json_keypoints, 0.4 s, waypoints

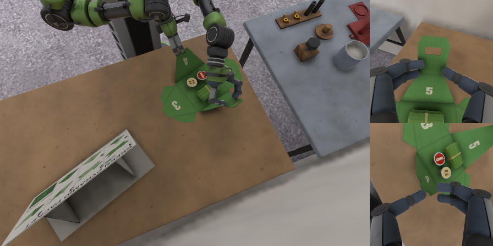R 298 0 876, 50 8 -86, 80 -42 42, 18, tips 0 -18 129, 12 17 130, -12 17 130. L 593 15 879, 80 1 -60, 0 -100 -1, 35, tips 0 27 129, 12 -21 129, -12 -29 131. Base. Camera 733 -329 1655, -22 19 -96, 61 79 2
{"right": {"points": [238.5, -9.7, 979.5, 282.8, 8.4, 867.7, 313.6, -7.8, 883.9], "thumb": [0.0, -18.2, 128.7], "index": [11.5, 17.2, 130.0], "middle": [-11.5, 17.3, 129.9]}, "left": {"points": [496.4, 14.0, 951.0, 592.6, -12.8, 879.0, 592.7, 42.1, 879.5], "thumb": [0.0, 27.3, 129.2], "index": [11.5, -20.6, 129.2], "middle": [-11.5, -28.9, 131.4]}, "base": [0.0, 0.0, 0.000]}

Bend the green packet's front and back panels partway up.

{"right": {"points": [227.9, -2.3, 970.8, 248.5, 16.2, 847.5, 314.2, -14.4, 879.3], "thumb": [0.0, -44.2, 134.9], "index": [11.5, 35.6, 135.2], "middle": [-11.5, 35.6, 135.4]}, "left": {"points": [523.8, 14.1, 948.7, 610.1, -12.3, 864.9, 609.7, 43.4, 865.5], "thumb": [0.0, 28.8, 129.2], "index": [11.5, -20.8, 129.2], "middle": [-11.5, -29.5, 131.4]}, "base": [0.2, 0.0, 0.000]}
